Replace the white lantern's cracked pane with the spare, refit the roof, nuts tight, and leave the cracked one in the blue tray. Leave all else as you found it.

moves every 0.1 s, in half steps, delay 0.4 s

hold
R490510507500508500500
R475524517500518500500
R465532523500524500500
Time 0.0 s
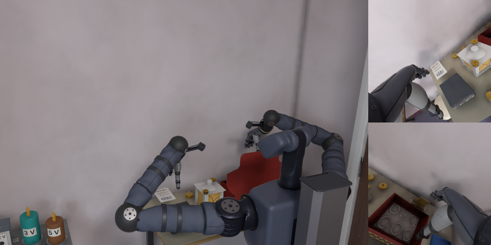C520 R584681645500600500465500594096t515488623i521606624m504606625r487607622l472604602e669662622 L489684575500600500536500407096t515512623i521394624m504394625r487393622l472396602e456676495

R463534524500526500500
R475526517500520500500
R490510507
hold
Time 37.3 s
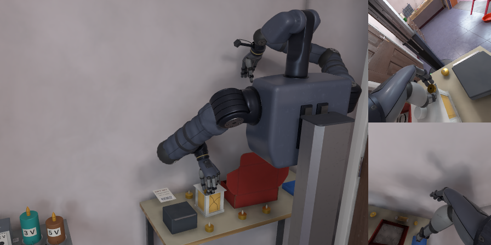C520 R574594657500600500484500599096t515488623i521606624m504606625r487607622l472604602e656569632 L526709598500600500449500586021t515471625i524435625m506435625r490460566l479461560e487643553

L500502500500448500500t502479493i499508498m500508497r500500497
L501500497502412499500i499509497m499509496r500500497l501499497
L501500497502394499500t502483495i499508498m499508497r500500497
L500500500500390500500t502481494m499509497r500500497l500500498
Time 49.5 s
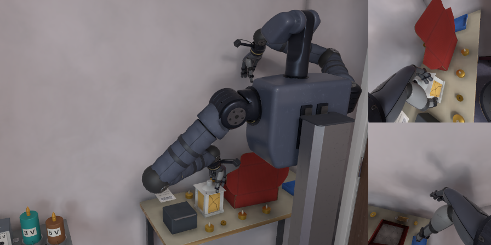C520 R574594657500600500484500599096t515488623i521606624m504606625r487607622l472604602e656569632 L537700593498600500450499414044t515483624i524424625m506424625r490460566l479461559e471641515

L489488555501590497500
L496492563501598497500
L502500568499600498500
L507506572500598500500
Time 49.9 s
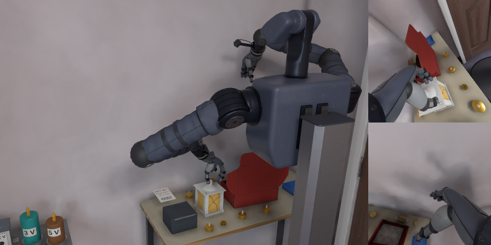C520 R574594657500600500484500599096t515488623i521606624m504606625r487607622l472604602e656569632 L533696600498600499408498460044t515483624i524424625m506424625r490460566l479461560e467632532

L512516572500594500500
L514526565499584503500e613474622
L511536545499556503500e594480586
L505540526501530502500e566496545
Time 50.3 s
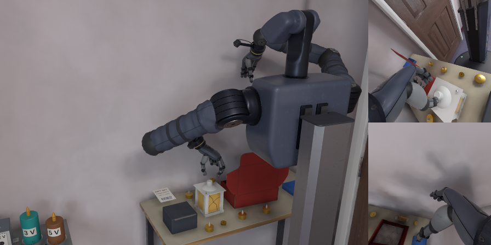C520 R574594657500600500484500599096t515488623i521606624m504606625r487607622l472604602e656569632 L532695614500600500405500531044t515483624i524424625m506424625r490460566l479461560e481632559

L500530507501512502500
hold
L497502499
hold
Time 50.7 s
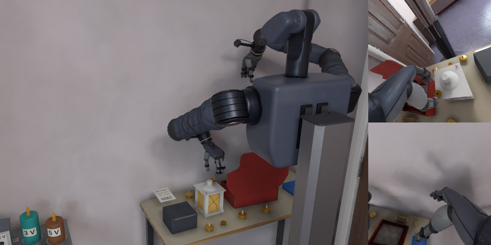C520 R575595658500600500484500599096t515488623i521606624m504606625r487607622l472604602e656569632 L535701626501600499432501574044t515483624i524424625m506424625r490460566l479461560e500629577

hold
hold
hold
hold
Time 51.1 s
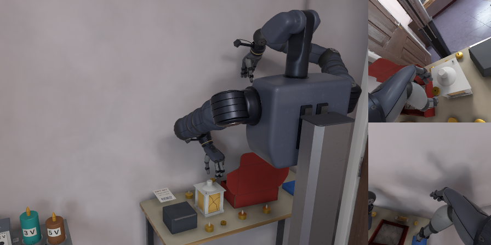C520 R574594657500600500484500599096t515488623i521606624m504606625r487607622l472604602e656569632 L534704626500600500435500576044t515483624i524424625m506424625r490460566l479461560e502629578

L498512501t500496500i500504500m500504500
L498524501t500495500m500505500
L500530500t500495500i500504500m500505500
L500526500t500496500i500504500m500504500
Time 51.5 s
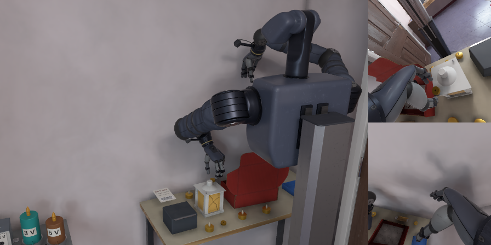C520 R574594657500600500484500599096t515488623i521606624m504606625r487607622l472604602e656569632 L535704626500600500435500576044t515483624i524424625m506424625r490460566l479461560e502629578

L502516499t500498500i500501500m500501500
Lt500494499i499503500m500503499r500500498l500500499
Lt500499500i499500500m500501500r501500500l501500500
Lt500494499i500503500m500503499r500500499l500500499
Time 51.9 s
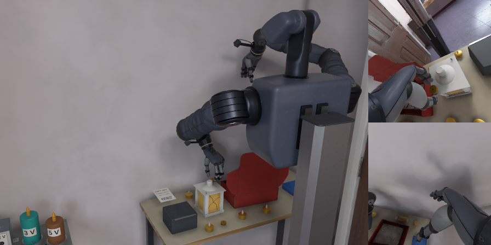C520 R574594657500600500484500599096t515488623i521606624m504606625r487607622l472604602e656569632 L534709626500600500435500576034t515478624i524428625m506429625r490460566l479461560e506631578

Lt500499500i501500500m501500500r500500501l500500501
Lt500501500
L501498502m500499501
hold
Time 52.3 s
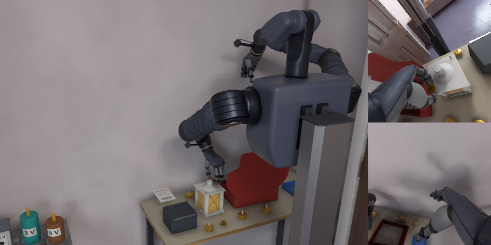C520 R574594657500600500484500599096t515488623i521606624m504606625r487607622l472604602e656569632 L535710626500600500435500576028t515474624i523431625m506432625r491460565l479461559e506631578

hold
L500500500
hold
hold
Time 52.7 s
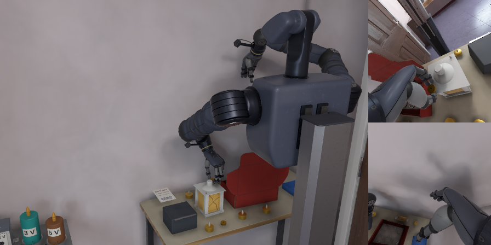C520 R574594657500600500484500599096t515488623i521606624m504606625r487607622l472604602e656569632 L535710627500600500435500576028t515475624i524431625m506431625r490460566l479461560e506631579

Lt500496500i500504500m500505500
hold
Li500504500m500505500
Lt500497500i500504500m500504500
Lt500497500i500504500m500501499
L500500500500498500500t500498500i499501500m500503499
L498500501500492500500t501489497i499504498m500507497r500500498l500500498
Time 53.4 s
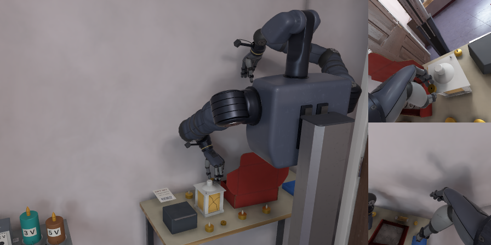C520 R574594657500600500484500599096t515488623i521606624m504606625r487607622l472604602e656569632 L535710627500600500435500576021t515471624i524435625m506436626r490460566l478461560e507631579

L498500501500480500500t501482494i498508497m500510496r500500497l501500497
L500500500500444500500m499510496r500500497
L500500500502406499500t502483495i499509498m499511496r500500497l501499497e414520432
L499500498502388499500t502483494r500500497
L499500498502386499500t502481494i498510497r500500497l500500498
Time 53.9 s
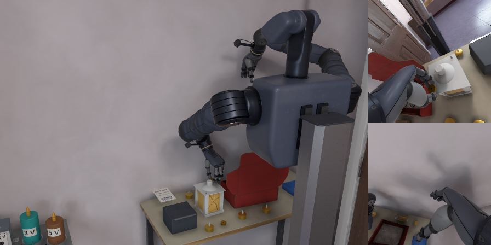C520 R574594657500600500484500599096t515488623i521606624m504606625r487607622l472604602e656569632 L535710627500600500431500573017t515469624i524437625m506437625r490460565l478461559e505632577

L500500500500394500500t502479492i498511496m500511495r500500497l500500498
L500500500500404500500t503476491i498512496m500512495l500500498e446504430
L502500499502410499500m500513494r500499497l500499498e462512436
L502500499502412499500t502483494i498508497m500509496l500499498e489538430
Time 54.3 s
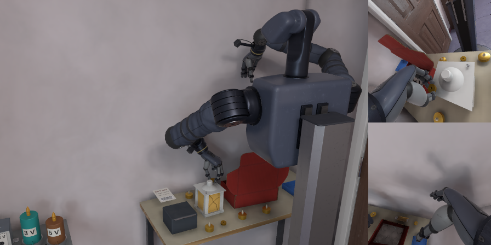C520 R574594657500600500484500599096t515488623i521606624m504606625r487607622l472604602e656569632 L535710627499600500401499513015t515468624i524437625m506438625r490460561l479460555e487636561

L503500501502414499500t502482493i497508497l500499498e519564425
L503500501500414500500t503480493i497509497m500510496r499499499
L503500501500412500500t503478492l500499499e545562446
L503500501501406502500t503476491i498511496m500512495r500499499
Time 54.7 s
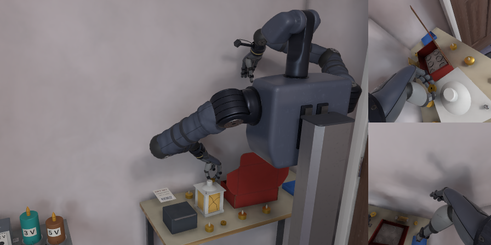C520 R574594657500600500484500599096t515488623i521606624m504606625r487607622l472604602e656569632 L535710626499600500417499445015t515468624i525438625m506439625r490459558l479460553e479640546

L503500501501396502500r500498499
L501500502500408500500t503477491
L501500502500450500500
L501500502
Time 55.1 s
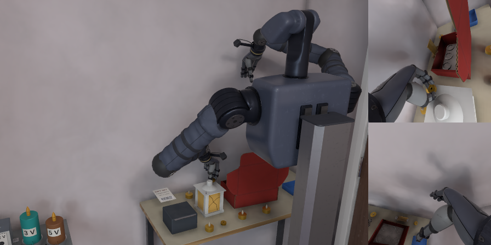C520 R574594657500600500484500599096t515488623i521606624m504606625r487607622l472604602e656569632 L535710626500600500467500406015t515469624i524438625m506439625r490458556l478459551e489654533

hold
L500500500498500501500t504477492i498510497m499511495
hold
Lt504480493i498509497m499510496
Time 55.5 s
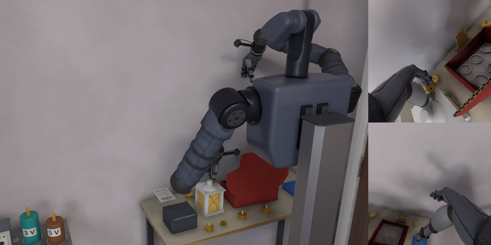C520 R574594657500600500484500599096t515488623i521606624m504606625r487607622l472604602e656569632 L535710626501600501517501401015t514469624i524438625m507439625r490457556l478458551e500662530

Lt502489497i499505499m500505498
L501500502500504500500t500499500i500501500m500501500
L501498502500528500500t499501500i500499500m501499500
L500492500498572501500t500502500i500497500m501497500
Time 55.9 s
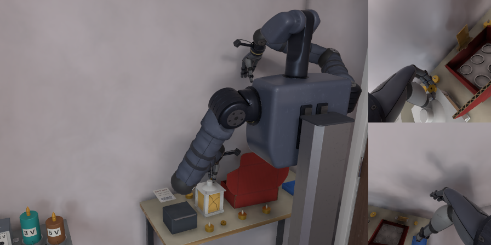C520 R574594657500600500484500599096t515488623i521606624m504606625r487607622l472604602e656569632 L535710626500600500517500401015t515469624i524438625m506439625r490457556l478458551e501662530

L500486500498598501500t500503500i500496500m500496500
L499486498499598498500
L497492499499590498500i500499500m500497500r500501501l500501501
L497494499501586497500r500501502
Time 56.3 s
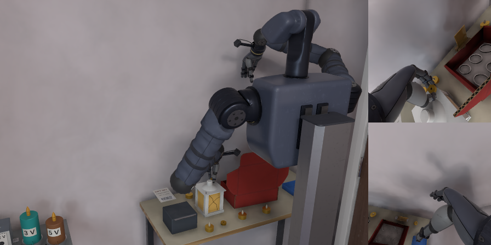C520 R574594657500600500484500599096t515488623i521606624m504606625r487607622l472604602e656569632 L535710626500600500501500400019t515471624i524436625m506437626r490457556l478458551e494658532

L499498498499586498500i500499500r500502506l501502505
L500500500499588498500r500501504l501501503
L500500500499594498500r500501507l501501505
L500500500499602498500r500501505l500501504
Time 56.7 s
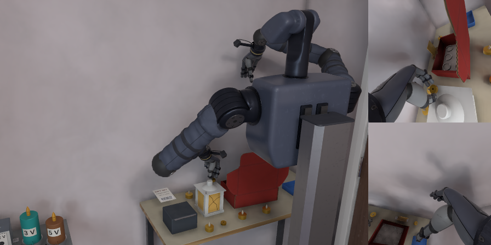C520 R574594657500600500484500599096t515488623i521606624m504606625r487607622l472604602e656569632 L535707626499600500436499423025t515473624i524433625m506433626r490457556l478459551e481644542

L503502501497608499500r500501503l500501504
L503506501498614501500r500500502
L502510499498616501500r500500501e587464601
L502514499498610501500e594462591
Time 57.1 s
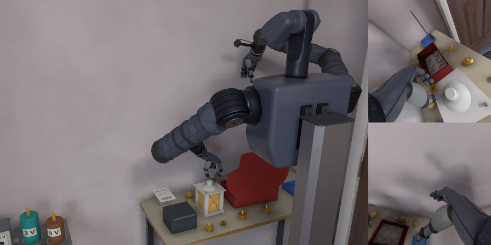C520 R574594657500600500484500599096t515488623i521606624m504606625r487607622l472604602e656569632 L534707626499600501402499480026t515474624i524432625m507432626r490459563l479461557e485639556

L500508500498572501500
L501502497498528501500
L498500497498506501500
hold
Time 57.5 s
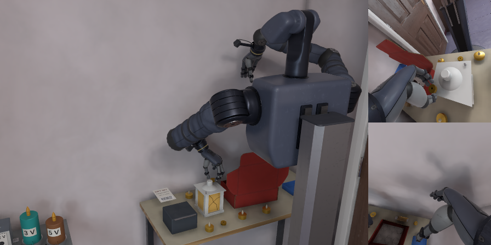C520 R574594657500600500484500599096t515488623i521606624m504606625r487607622l472604602e656569632 L535709627500600501420499560026t515474624i524432625m507432626r490460566l478461559e503633576

hold
hold
hold
L502500499
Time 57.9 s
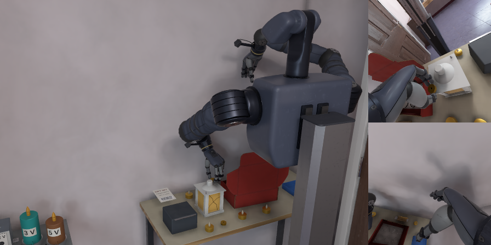C520 R574594657500600500484500599096t515488623i521606624m504606625r487607622l472604602e656569632 L535710627500600500435500576026t515474624i524432625m507432626r490460566l478461559e507632578

L501502497
hold
hold
hold
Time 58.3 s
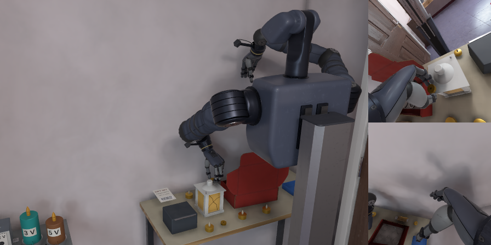C520 R574594657500600500484500599096t515488623i521606624m504606625r487607622l472604602e656569632 L535710627500600500435500576026t515474624i524432625m507432626r490460566l478461559e507632578

hold
L501498502t500495500i500505500m500506500
hold
L500498500500498500500i500505500m500506499
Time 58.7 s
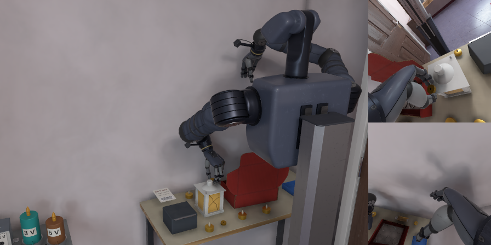C520 R574594657500600500484500599096t515488623i521606624m504606625r487607622l472604602e656569632 L535710626500600500435500576026t515474624i524432625m507432626r490460566l478461559e507632578

L500500500t500499500i499500500m500502499
L500500500500492500500t501492498i499503499m499505498r500500499l501499499
L500500500500480500500t502485495i499506498m499509496r500500497l501500497
L500500500500444500500t502481493i499509497m499511495l501500497
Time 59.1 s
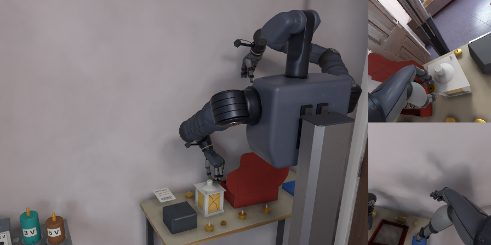C520 R574594657500600500484500599096t515488623i521606624m504606625r487607622l472604602e656569632 L535710627500600500435500576020t515471624i524436625m507436626r490460566l478461559e507632578

L500500500500408500500t501485495i499507498m500509496r500500497l501500497
L499500498502390499500t501488496i499506498m500507497r500500497l501500497e408526412
L499498498502386499500t501486496i499507498m500508497r500500497
L499500498500392500500t501484495i498508498m500509497r500500497l500500498
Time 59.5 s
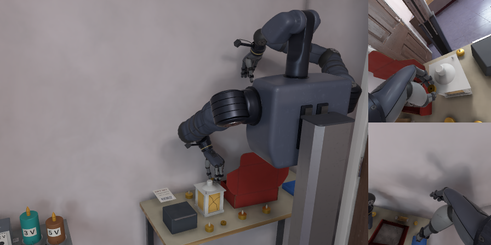C520 R574594657500600500484500599096t515488623i521606624m504606625r487607622l472604602e656569632 L535710627500600500426500567017t515469624i524437625m506437625r490460564l479461558e502634574

L500500500500402500500t502482494i498509497m500510496r500500497l500500498
L502500499502408499500l500499498e468520427
L502500499502410499500r500499498e497544423
L502500499500410500500l500499499e525566423
